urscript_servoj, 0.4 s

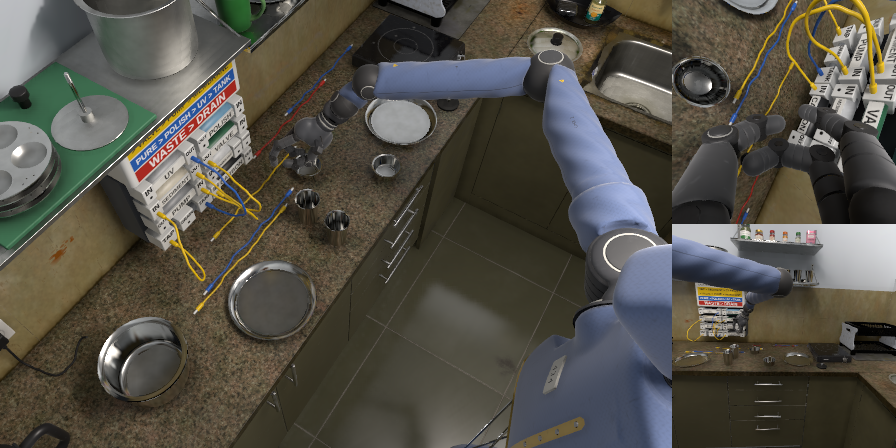R joints 72 75 -83 89 -40 7 85, 876 -604 218, 58 32 -75, 73 20 65, 0, tips 0 -10 169, 15 28 178, -15 -26 119. Torso joints 858. Base. Camera 414 370 1502, 17 -53 -83, -95 -30 0
servoj([1.2615, 1.3039, -1.4468, 1.5483, -0.6918, 0.1156, 1.4917])
rq_move(255)
set_thumb([0.000, -0.010, 0.169])
set_index([0.015, 0.028, 0.178])
set_middle([-0.015, -0.026, 0.119])
set_torso([0.858])
set_base([0.000, 0.000, 0.0000])

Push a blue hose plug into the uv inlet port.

servoj([1.3409, 1.1355, -1.5037, 1.3383, -1.1021, 0.0361, 1.5590])
set_middle([-0.015, -0.025, 0.119])
set_base([0.000, 0.000, 0.0004])
